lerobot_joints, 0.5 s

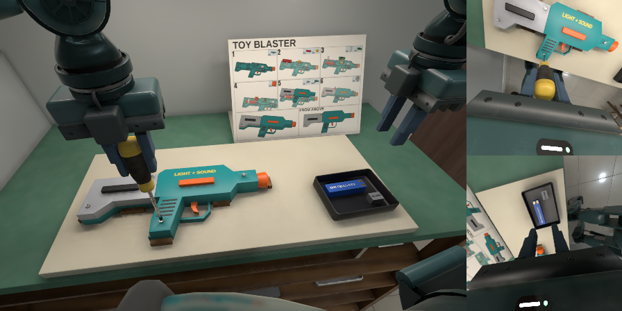R joints 96 88 -70 120 -76 112 -43, 316 -394 221, 0 0 -100, -98 20 0, 30. L joints 129 20 -109 106 124 -78 69, 373 31 224, 0 -1 -100, -13 -99 1, 29. Torso joints 346. Base. Head -19 43. Camera 107 -27 460, 69 -24 -68, -33 -95 0
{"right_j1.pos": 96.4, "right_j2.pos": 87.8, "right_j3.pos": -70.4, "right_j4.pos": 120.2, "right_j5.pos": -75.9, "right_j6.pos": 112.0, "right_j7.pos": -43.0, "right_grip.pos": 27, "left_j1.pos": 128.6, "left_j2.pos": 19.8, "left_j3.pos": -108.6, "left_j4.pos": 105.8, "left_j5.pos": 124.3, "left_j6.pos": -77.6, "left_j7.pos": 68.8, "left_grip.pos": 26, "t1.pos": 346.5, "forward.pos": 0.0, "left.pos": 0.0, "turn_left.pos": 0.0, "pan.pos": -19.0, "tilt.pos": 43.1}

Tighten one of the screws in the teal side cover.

{"right_j1.pos": 96.4, "right_j2.pos": 87.8, "right_j3.pos": -70.5, "right_j4.pos": 120.2, "right_j5.pos": -75.9, "right_j6.pos": 111.9, "right_j7.pos": -43.0, "right_grip.pos": 27, "left_j1.pos": 119.9, "left_j2.pos": 21.9, "left_j3.pos": -100.0, "left_j4.pos": 106.1, "left_j5.pos": 117.1, "left_j6.pos": -84.3, "left_j7.pos": 10.1, "left_grip.pos": 0, "t1.pos": 346.7, "forward.pos": -0.1, "left.pos": 0.1, "turn_left.pos": 0.0, "pan.pos": -19.0, "tilt.pos": 43.1}
